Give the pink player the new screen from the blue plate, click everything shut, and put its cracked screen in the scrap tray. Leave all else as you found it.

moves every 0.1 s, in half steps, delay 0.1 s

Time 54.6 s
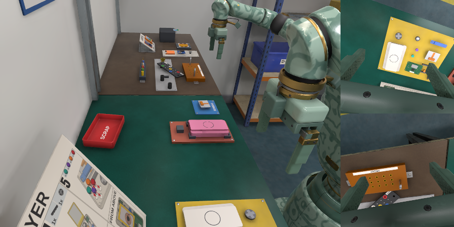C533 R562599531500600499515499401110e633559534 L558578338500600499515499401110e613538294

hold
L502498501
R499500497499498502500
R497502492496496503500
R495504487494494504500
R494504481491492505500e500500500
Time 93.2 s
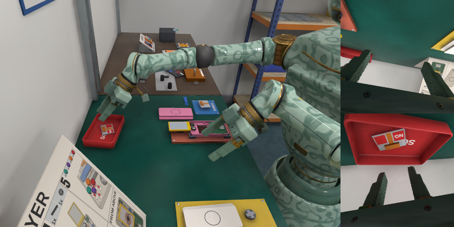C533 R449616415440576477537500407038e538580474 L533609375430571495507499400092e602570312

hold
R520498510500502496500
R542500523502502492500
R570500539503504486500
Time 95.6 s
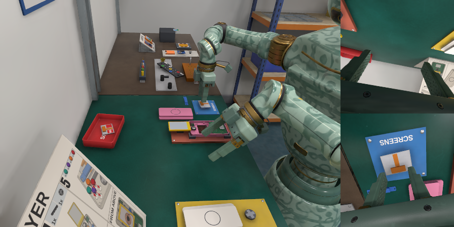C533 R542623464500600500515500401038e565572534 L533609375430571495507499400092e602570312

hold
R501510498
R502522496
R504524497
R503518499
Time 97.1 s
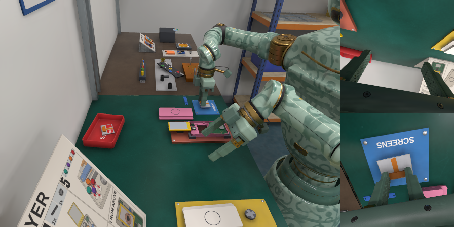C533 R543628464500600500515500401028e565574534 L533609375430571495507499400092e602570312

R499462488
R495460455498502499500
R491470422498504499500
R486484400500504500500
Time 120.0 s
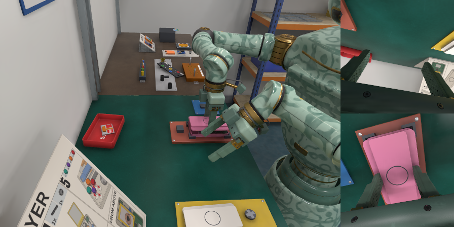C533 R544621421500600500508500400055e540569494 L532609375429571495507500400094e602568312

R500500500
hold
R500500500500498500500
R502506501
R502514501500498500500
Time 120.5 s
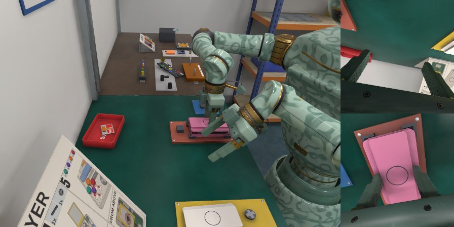C533 R544622420500600500508500400055e540570494 L532609375429571495507500400094e602568312

R502520501
R502524501
R502526501
R500534500
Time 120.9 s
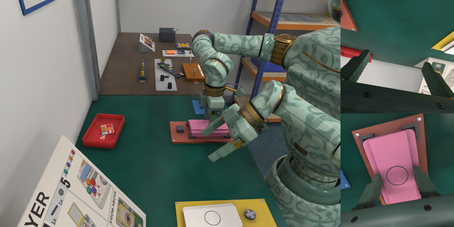C533 R544625421500600499509499400055e540572494 L533609375429570495507500400094e603568312

R500534500
R500530500
R500520500
R500510500
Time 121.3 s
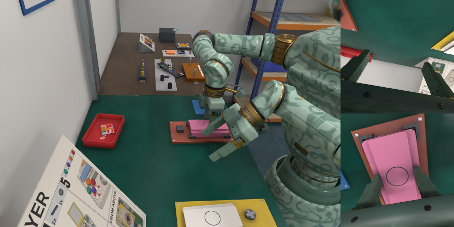C533 R544625420500600500509500400055e540572493 L533609375429570495507500400094e602568312

R500500500
R500492500
R502490501
R502490501
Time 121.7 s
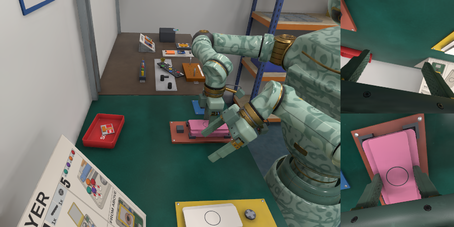C533 R544625420500600500509500400055e540571494 L532609375429571495507500400094e602568312

hold
hold
hold
R502502501
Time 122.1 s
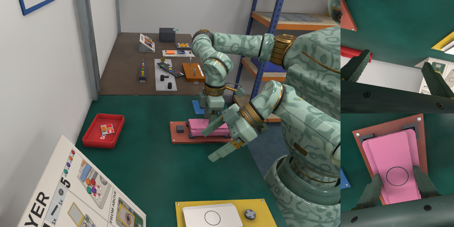C533 R544624421500600500509500400055e540571494 L532609375429571495507500400094e602568312

R502504501500500500514
hold
R500500500
hold
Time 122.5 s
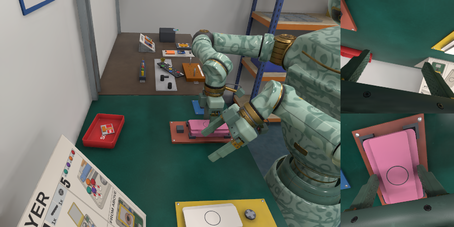C533 R544624421500600500509500400069e540571494 L532609375429571495507500400094e602568312

R502498501
R502484501
R502468501
R500446509
R499430520
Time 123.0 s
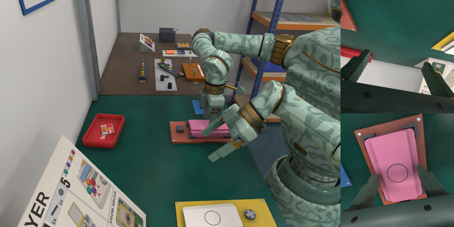C533 R544621421500600500509500400069e540569494 L532609375429571495507500400094e602568312

R499428529e510460525
R501436530e511470528
R499454524500500500500e510476520
R499470515
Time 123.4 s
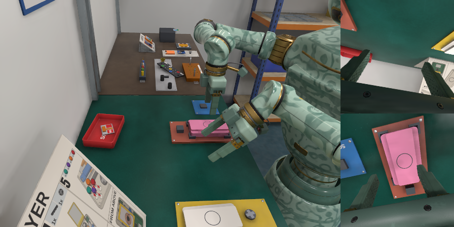C533 R543606426500600499509499400069e543560500 L532609375429571495507500400094e603568312

R500486509
hold
hold
hold
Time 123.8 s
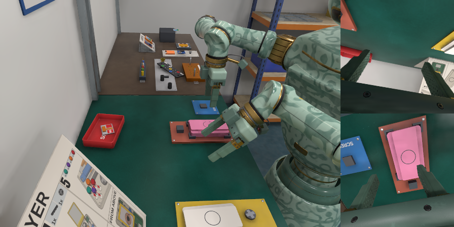C533 R543603428500600500509500400069e543559501 L532609375429571495507500400094e603568312

hold
hold
hold
hold
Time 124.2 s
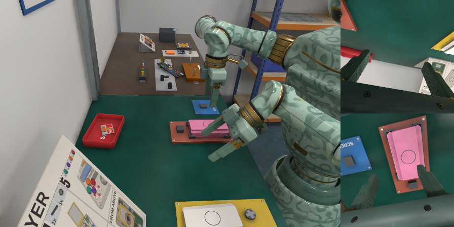C533 R543603428500600500509500400069e543559501 L532609375429571495507500400094e603568312

hold
hold
hold
hold
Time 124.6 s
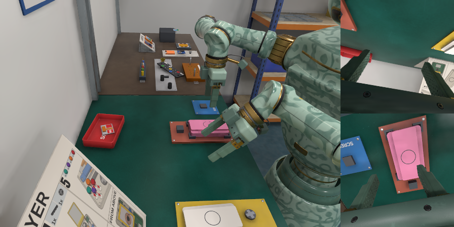C533 R543603428500600500509500400069e543559501 L532609375429571495507500400094e603568312

done
